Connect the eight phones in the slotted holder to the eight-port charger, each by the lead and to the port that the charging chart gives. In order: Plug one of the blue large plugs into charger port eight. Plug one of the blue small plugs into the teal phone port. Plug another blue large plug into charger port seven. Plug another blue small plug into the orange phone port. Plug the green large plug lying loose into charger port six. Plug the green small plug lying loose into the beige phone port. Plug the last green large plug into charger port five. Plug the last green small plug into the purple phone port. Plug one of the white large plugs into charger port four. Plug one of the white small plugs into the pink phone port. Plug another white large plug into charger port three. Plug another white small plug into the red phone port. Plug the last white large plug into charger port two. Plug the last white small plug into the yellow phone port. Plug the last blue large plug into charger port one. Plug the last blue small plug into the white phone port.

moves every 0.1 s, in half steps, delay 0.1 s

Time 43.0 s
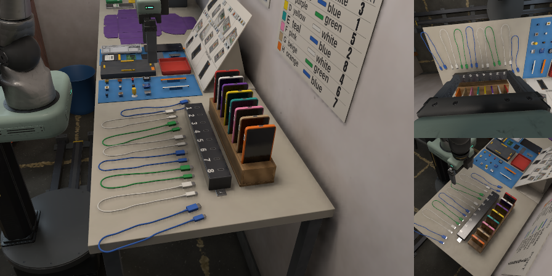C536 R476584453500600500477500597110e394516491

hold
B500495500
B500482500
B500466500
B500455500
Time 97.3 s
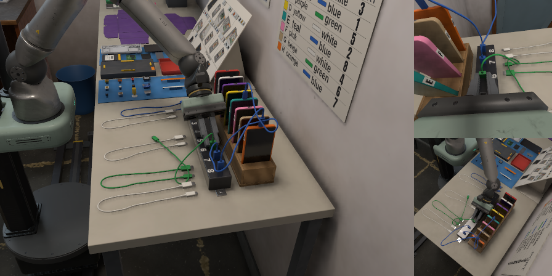C536 R515641440526562426404506472015e430552506

hold
R498508499
R498502499
R497500501
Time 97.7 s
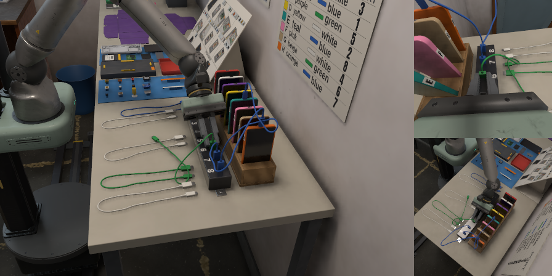C536 R515641440526562426404506472015e430552506

R497500501502500501514
R497500501502500501508
hold
hold
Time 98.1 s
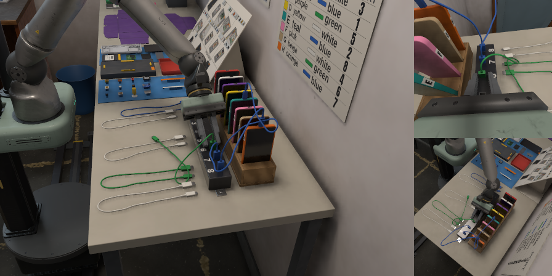C536 R514641440525563427404506472023e429552506

R501498503
R497488514
R487476527
R468466537
R449462538
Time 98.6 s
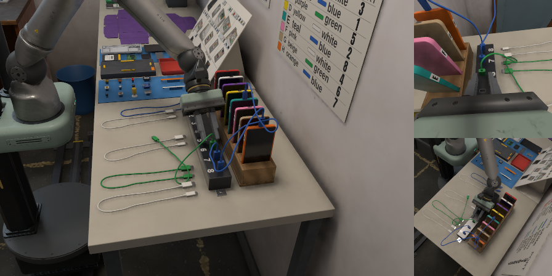C536 R513639443525563427404506472023e427550507

R426466529507498505500
R415476518515498510500
R423488510529496518500
R441498509542492523500
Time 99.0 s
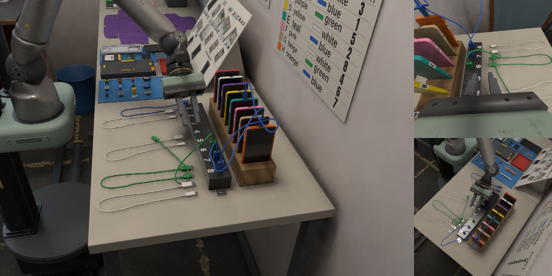C536 R498632449524568431404504471023e412540508

R453500505546490525500
R459502505547490527500
R465504508547488527500
R467504506548488525500
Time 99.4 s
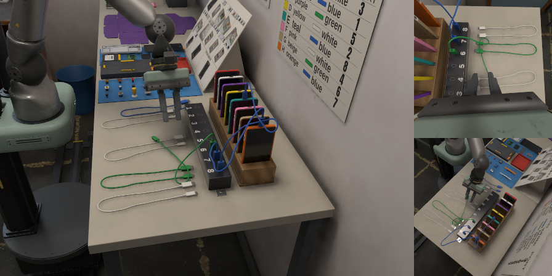C536 R487631451513590458407497465023e403537501

R470506505548490525500
R474508505548490525500
R481510505550490526500
R485512505548490525500
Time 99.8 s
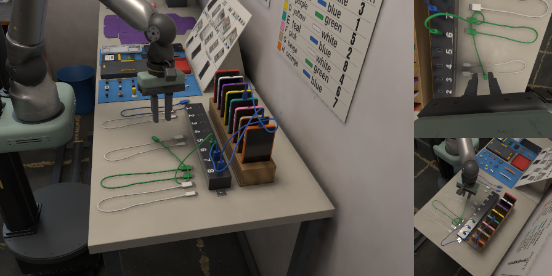C536 R480632453495600497411494454023e408541489

R492516503548488525500
R497516503548488525500
R501520503547490527500
R500522504545490527500
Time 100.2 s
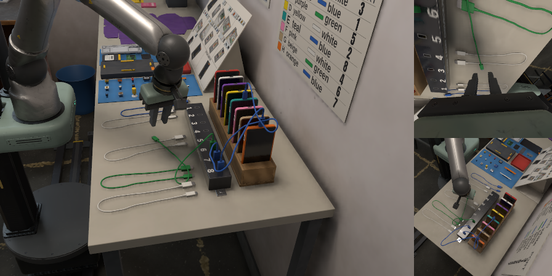C536 R478635454477594527416495445023e416550479

R498528510544490526500
R494530515541492522500
R491530518525496514500
R486524518509498506500
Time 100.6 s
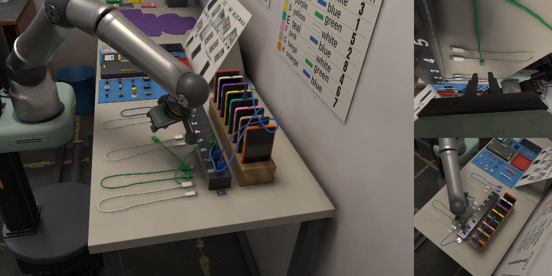C536 R478641456458574552421499438023e428566466

R490512515
hold
hold
hold
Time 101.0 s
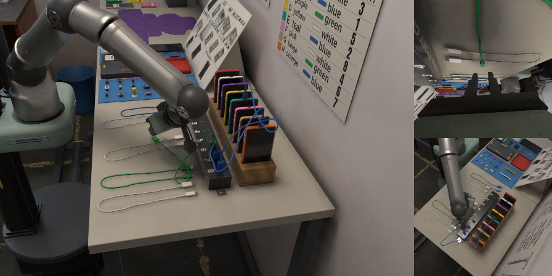C536 R476644459456571555422500438023e428567466

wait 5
R501500498
hold
hold
hold
R497512503
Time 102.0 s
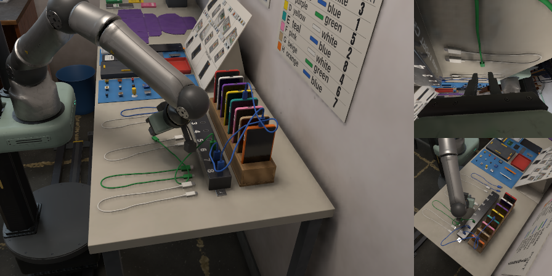C536 R476644459456571555422500438023e428567466

R493522508502500501500
R491528507
R493528506
R496524505
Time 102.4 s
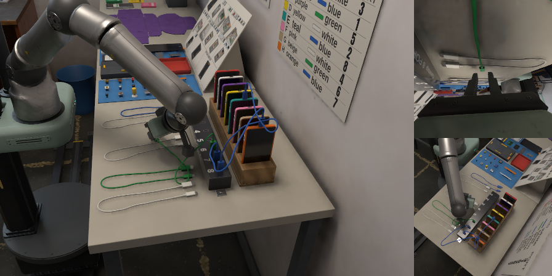C536 R474649460456570555422500438023e428567465

R499518502
R500510500
hold
hold
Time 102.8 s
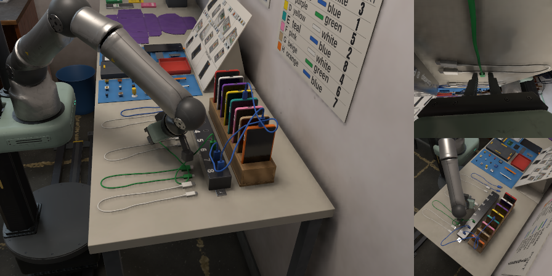C536 R474652460456571555422500438023e429568465

R500500500500498500477
hold
R500500500500500500500
hold
hold
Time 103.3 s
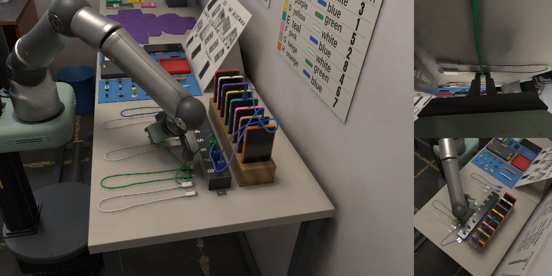C536 R474652460456571555422500437011e429568465

hold
R498482499
R496458499498500499500
R495430491494502493500
R498410482487506484500
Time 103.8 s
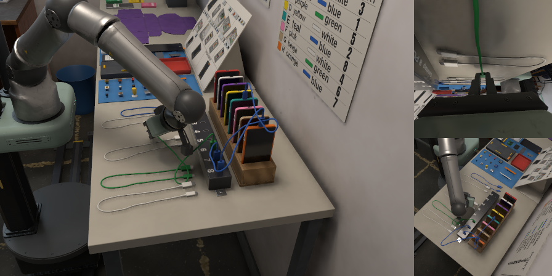C536 R473643460457573554422500438011e425563467

R501404470478510474500
R504408463468512466500
R510410459465514463500
R515414461463516464500
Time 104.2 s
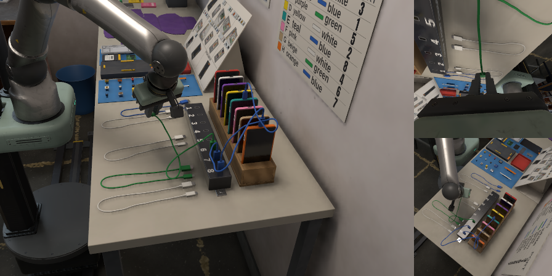C536 R474625453478588541418506443011e415552473

R521420463460516465500
R527424470459518467500
R534430473458520471500
R541436473457520472500
